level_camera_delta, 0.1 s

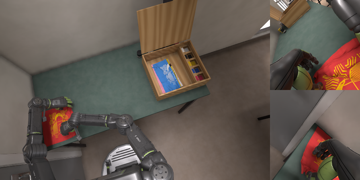R -461 1157 108, -1 100 2, -93 0 -36, 49, tips 14 15 124, 21 79 126, 4 78 126, -12 77 122, -28 79 110. L -518 1159 270, 0 100 -1, -95 -1 -32, 50, tips 12 -13 123, 24 -79 128, 1 -77 127, -13 -75 122, -28 -80 110. Base. Camera 1194, -3 95 32, 100 3 0

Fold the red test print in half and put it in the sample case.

R499501500500500499499t500501500i500500500m500500499r500502500l501502499 L499499499500499500501t500500500i498499498m502498499r500497500l500499500 B500500500
